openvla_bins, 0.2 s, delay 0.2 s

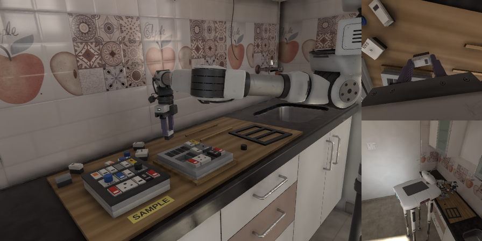R -53 44 1005, 7 96 27, 45 -27 85, 44. Base. Camera 1219, -7 -96 -27

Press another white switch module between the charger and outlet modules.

148 129 100 132 193 145 69 128 128 128
